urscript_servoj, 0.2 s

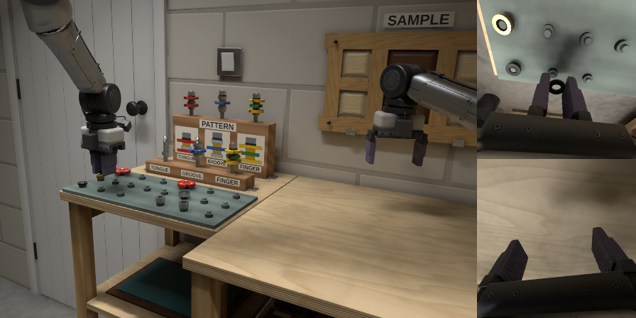R joints -14 8 -32 121 0 -106 32, 250 -99 129, 0 0 -100, 0 -100 0, 94. L joints -10 72 -35 85 70 -45 -16, 265 587 66, 0 0 -100, -40 -92 0, 21. Torso joints 775. Base. Camera -631 189 325, 97 7 -24, 8 -100 3
servoj([-0.2356, 0.1444, -0.5504, 2.1188, -0.0026, -1.8430, 0.5664]) # right
rq_move(0) # right
servoj([-0.1814, 1.2561, -0.6114, 1.4771, 1.2207, -0.7788, -0.2804]) # left
rq_move(197) # left
set_torso([0.775])
set_base([0.000, 0.000, 0.0000])

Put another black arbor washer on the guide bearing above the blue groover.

servoj([-0.2355, 0.1450, -0.5500, 2.1195, -0.0026, -1.8439, 0.5661]) # right
servoj([-0.1646, 1.3150, -0.5936, 1.6107, 1.1961, -0.8502, -0.1674]) # left
rq_move(221) # left
set_base([0.000, 0.000, -0.0004])
